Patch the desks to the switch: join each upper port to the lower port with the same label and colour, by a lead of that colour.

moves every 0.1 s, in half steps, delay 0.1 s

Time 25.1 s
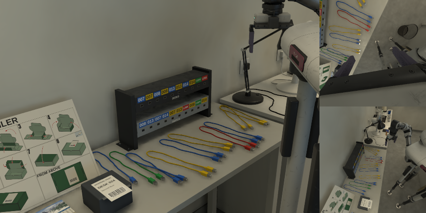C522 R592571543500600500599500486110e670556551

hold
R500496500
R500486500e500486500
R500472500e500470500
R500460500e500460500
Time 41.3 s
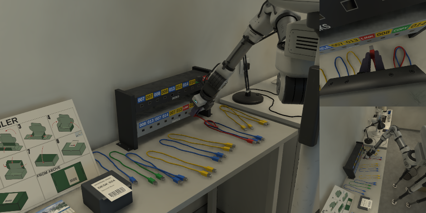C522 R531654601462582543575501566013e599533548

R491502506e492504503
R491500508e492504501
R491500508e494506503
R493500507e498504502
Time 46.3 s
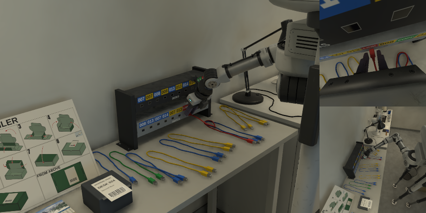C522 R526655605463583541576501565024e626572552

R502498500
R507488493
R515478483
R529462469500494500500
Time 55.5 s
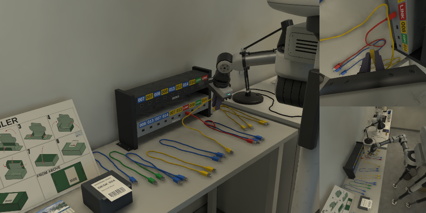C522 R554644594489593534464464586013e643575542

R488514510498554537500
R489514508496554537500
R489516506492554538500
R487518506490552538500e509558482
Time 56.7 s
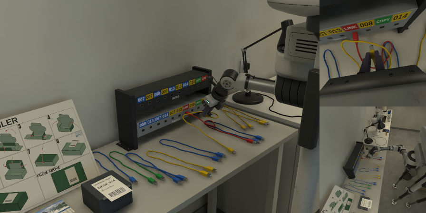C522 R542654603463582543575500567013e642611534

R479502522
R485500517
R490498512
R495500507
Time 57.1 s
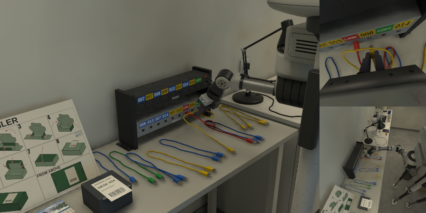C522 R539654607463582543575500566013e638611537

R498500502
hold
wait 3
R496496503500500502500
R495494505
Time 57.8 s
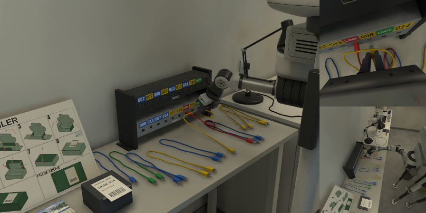C522 R538654608462582543575500566013e638611537

R493494507498500502500
R493494507498500502500
R491496508
R491500508
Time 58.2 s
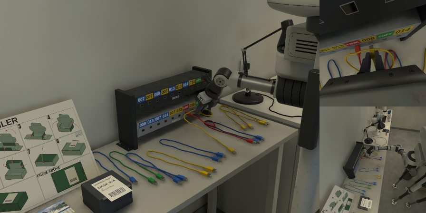C522 R537653609461582543575502566013e637611538

R493500507
R497500505
R497500505
R495500507
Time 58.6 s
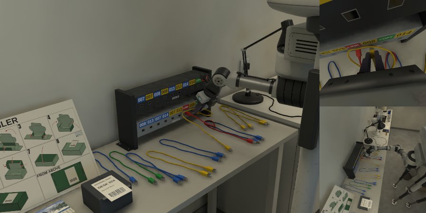C522 R536653611461582543575502566013e635611539

R493500507
R493498507
R495498505
hold
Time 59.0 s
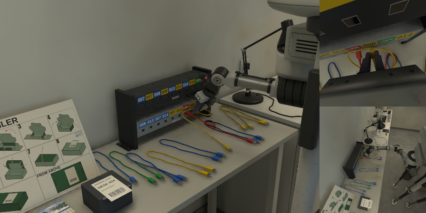C522 R535653612462582542575502566013e634611540

hold
hold
R492498510
R488498514
R486498515
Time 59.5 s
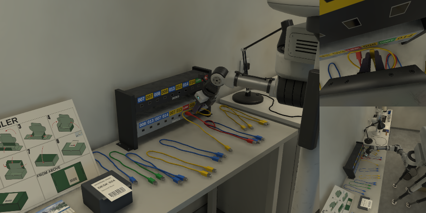C522 R534653612462582542575502566013e633610541

R483500517
R485500519
hold
R487500517
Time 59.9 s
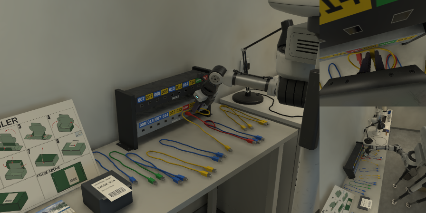C522 R534653613463583541575502566013e632610542

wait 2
R485500519
R483500519
hold
R483500521
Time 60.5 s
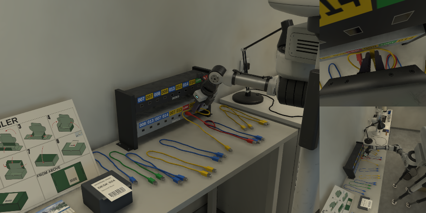C522 R534653613463584540575502566013e631610542

R483500521507500507500
hold
R483500519
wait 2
R490500512e502500498
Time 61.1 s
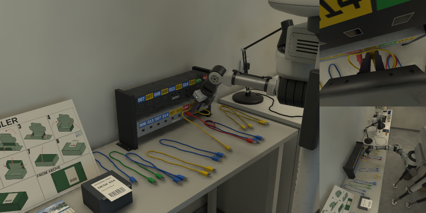C522 R533653613463583541575502566013e631610542

R497500505
R500500502
R500498500
R500498500
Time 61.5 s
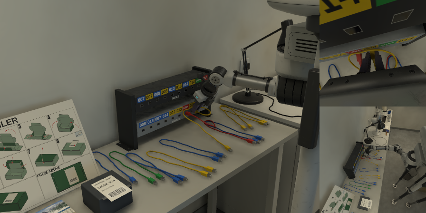C522 R533653613461582542575502566013e633610541

hold
hold
R500498500500500500511
hold
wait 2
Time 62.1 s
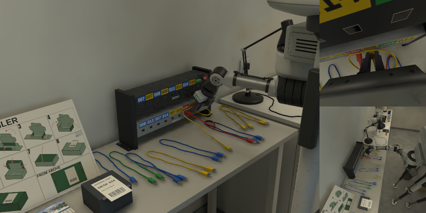C522 R533653613461582542575502566022e633610541

hold
hold
R505494493
R512482486
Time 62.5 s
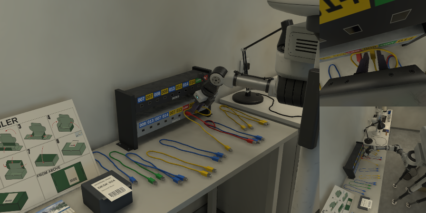C522 R534653612461582542575502566024e633610541

R523466470500498500500
R537454445500492500500e552484473
R539456430500476500500e563480465
R528468430500454500500e559480463
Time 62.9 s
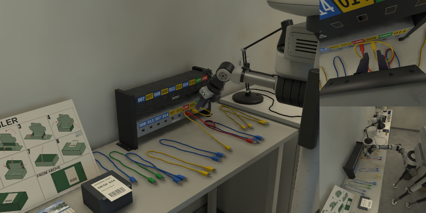C522 R540644602457581540570501572024e643607535

R517480434498440500500
R508486440498434500500
R502488443500434500500
R498492443500434500500
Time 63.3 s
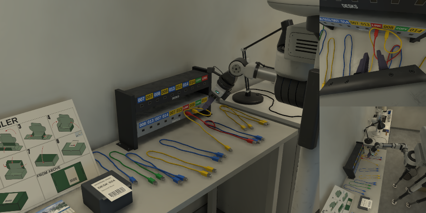C522 R543640589444581517531501595024e650605531

R494494442498434500500
R492496443498434500500e490496512
R492496443500434500500e483492519
R490498443500436500500e477494522
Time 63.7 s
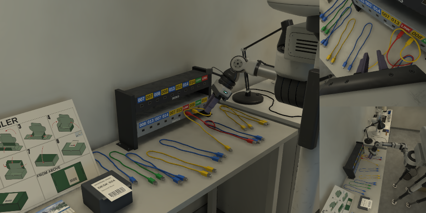C522 R542639576443581488482501598024e648604533

R490500443500436500500e472496525
R488500443500434500500e468496528
R488500443500436500500e463496531
R490500443500436500500e461494531
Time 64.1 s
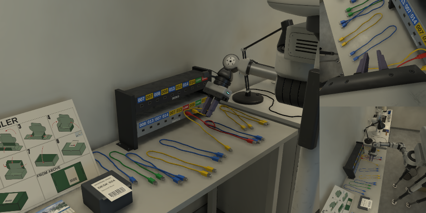C522 R539639564455581464438501579024e642603538

R492502443500436500500e457492532
R492504444500436500500e454492530
R492504444500436500500e452494529
R494504444500436500500e450494529
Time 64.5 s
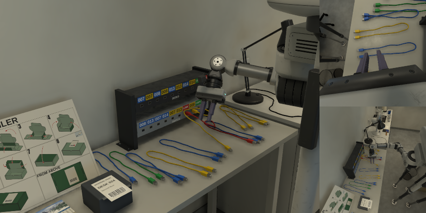C522 R538640552477582447409501541024e632602545

R494506442500436500500e450494527
R496508444500438500500e452474529
R499508445500438500500e454456530
R501510445500438500500e453444531
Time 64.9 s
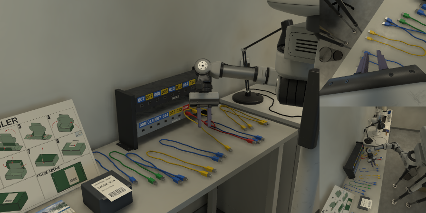C522 R537642538507582443401500488024e622596551

R501512445500438500500e446452528
R501516447500438500500e441454524
R503522449500438500500e443466520
R504526453500440500500e440470517
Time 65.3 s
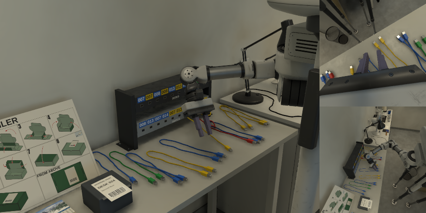C522 R537645528529582450414500449024e609587556

R502536455500444500500e435476513
R503548459500448500500e441496508
R504552465500462502500e456520502
R502550477500480502500e478522500
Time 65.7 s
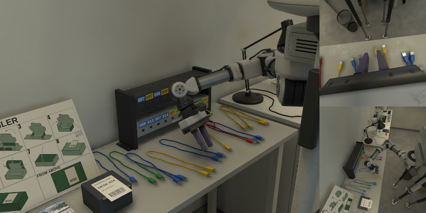C522 R538655519545582465438500421024e597586558

R502542487500492500500
R501534494
R500526498
R500518500
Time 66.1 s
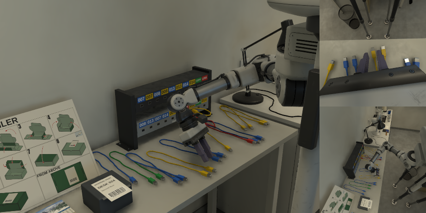C522 R539663517547582466441500419024e595590558

R500510500
hold
hold
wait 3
R502506502
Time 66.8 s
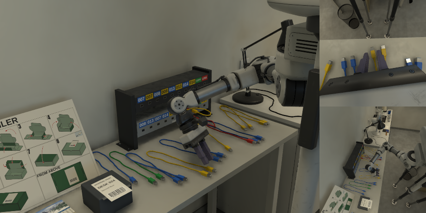C522 R538664517546582466441500419024e595591558

R502512502
R504518499
R504522499
R502522500
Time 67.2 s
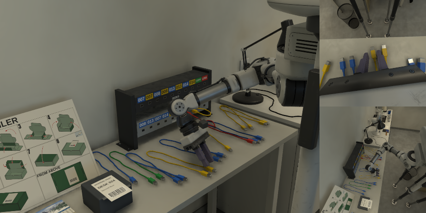C522 R539667517547582466441500419024e595593557

R500520500
R500514500
R500508500
R500504500
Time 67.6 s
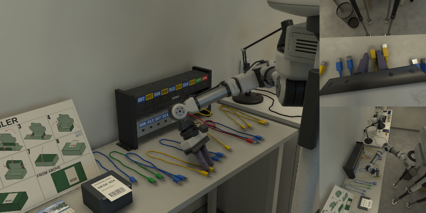C522 R539670517546582466441500419024e595595557

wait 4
R500500500500500500476
hold
hold
hold
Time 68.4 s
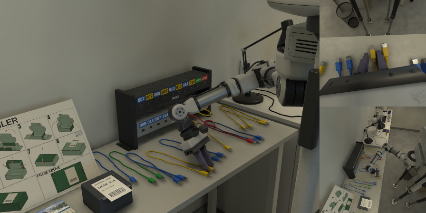C522 R539670517546582466441500419018e595595557

hold
hold
R500492500
R498476502502500502500e503480504
R493458507509504507500e511464506
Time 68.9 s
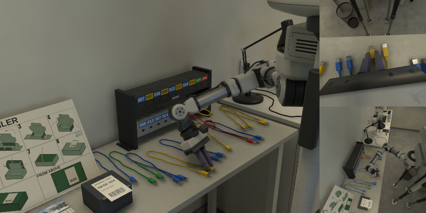C522 R539669517546582466441500419013e595593557

R487442517520512513500e523452506
R480436526531522517500e533448504
R475440531536532520500e531446501
R474450535536542520500e532450498
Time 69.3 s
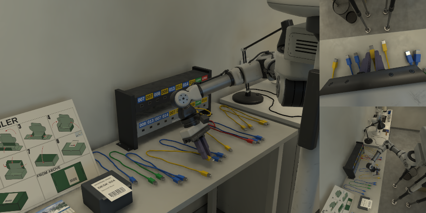C522 R536657521534591477431507428013e601582558

R474458537534548519500
R476464539530550519500
R479468540526552520500
R479472540523554518500
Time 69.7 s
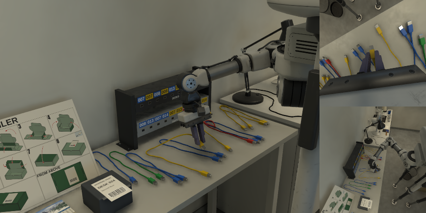C522 R530648529515599491409510459013e609575557

R481476542521556519500e527484493
R483482544518558519500e531488493
R487486543516558520500e531496493
R489488542514558520500e525502492
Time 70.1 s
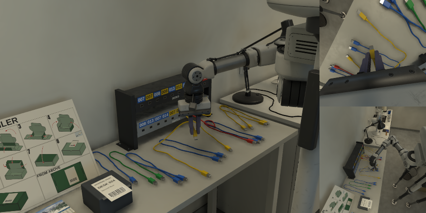C522 R527643538500600503400500501013e615573556

R489490542510558521500e525508492
R491494544507558519500e529514493
R494496546505558519500e525518494
R497500543504560522500e525520492
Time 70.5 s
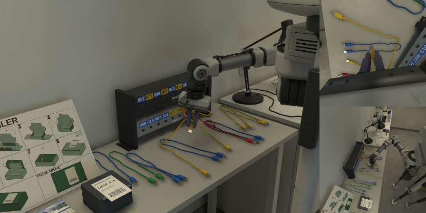C522 R524642548489599513411484543013e620576554

R499500543504560522500
R501502540502558522500
R503504540500558522500
R503508538498558523500
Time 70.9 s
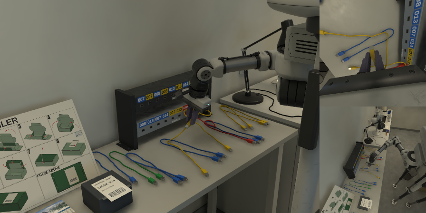C522 R524642558479595522447470579013e626582552

R502510536498558525500
R502512534496558525500
R502514532494556525500e520542484
R499516531493556528500
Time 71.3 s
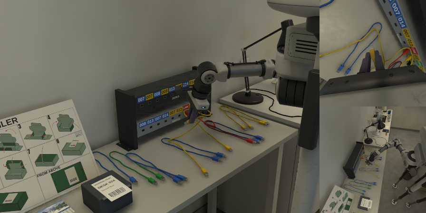C522 R525644565474592528485467593013e630591548

R499518529493556528500
R497520529491556528500
R495520529491554528500
R493520530489554530500
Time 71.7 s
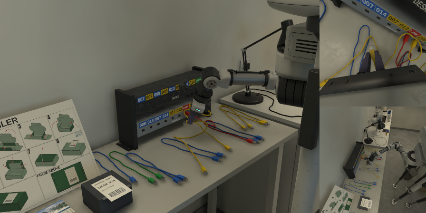C522 R524648572467588535536477590013e632604544

R489520532489552530500
R486520535489548530500e488556478
R478520536490542526500
R476516537493532519500
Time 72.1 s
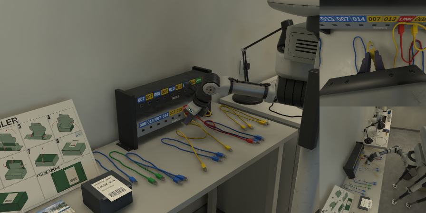C522 R521652578463584540567494574013e630617539

R475510533498518511500
R478504526501508504500
R481500520
R484500515
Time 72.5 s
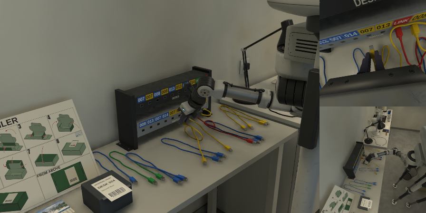C522 R516654585462582543576500565013e625620540

R492500512500498500500
R495500505
hold
hold
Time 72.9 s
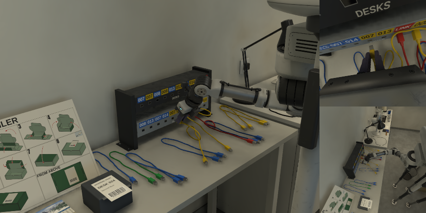C522 R514654587462582543575500566013e623619541

hold
hold
hold
hold
